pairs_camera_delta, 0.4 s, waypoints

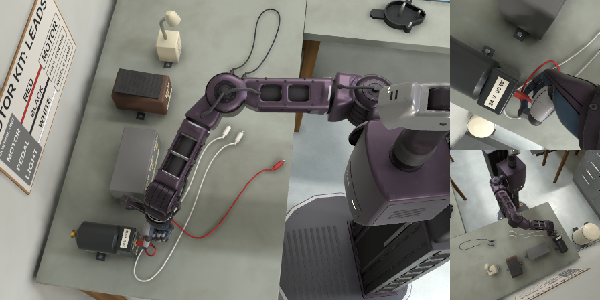R -195 240 1240, -34 91 22, 15 -17 97, 1, tips 12 28 89, 16 46 92, 5 38 53, -8 36 47, -18 35 43. Base. Camera 2079, -3 -41 -91

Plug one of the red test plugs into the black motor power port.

position x=-12 y=-3 z=-1 rotation rx=-0.1 ry=-0.2 rz=+0.2 grip=-1 thumb thumb_x=+5 thumb_y=+18 thumb_z=-10 index index_x=+4 index_y=-19 index_z=-15 middle middle_x=+0 middle_y=+0 middle_z=+0 ring ring_x=+0 ring_y=+0 ring_z=+0 little little_x=+0 little_y=+0 little_z=+0 | base forward=+0 left=+0 turn_left=+0.0
